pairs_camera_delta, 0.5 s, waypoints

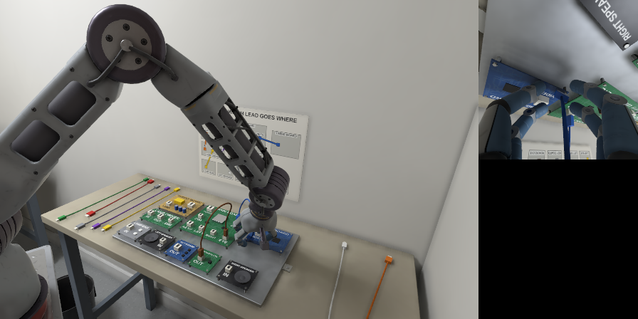R 38 223 785, -12 64 76, -98 3 -17, 33, tips 18 -25 146, 18 24 147, -18 24 146, -18 -24 147. Base. Camera 531, 3 -94 -35

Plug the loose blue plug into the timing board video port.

position x=-3 y=-4 z=+6 rotation rx=-4.2 ry=+0.2 rz=-0.9 grip=+1 thumb thumb_x=+0 thumb_y=-1 thumb_z=+0 index index_x=+0 index_y=+0 index_z=+0 middle middle_x=+0 middle_y=+0 middle_z=+0 ring ring_x=+0 ring_y=-1 ring_z=+0 | base forward=+0 left=+0 turn_left=+0.0
